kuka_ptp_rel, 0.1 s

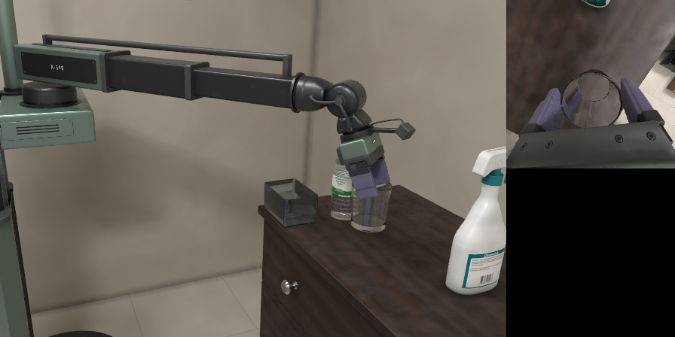R joints 51 224 224 0 -66 1, 624 -721 152, 25 -32 -92, -79 -61 0, 79. Torso joints 800. Base. Camera 28 -1470 504, 38 86 -33, 92 -39 3

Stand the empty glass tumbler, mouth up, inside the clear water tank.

PTP_REL {A1 0.00, A2 -0.1, A3 -0.1, A4 -0.02, A5 0.27, A6 0.01}
GRIP(69.4)
SET_torso({t1 7.2})
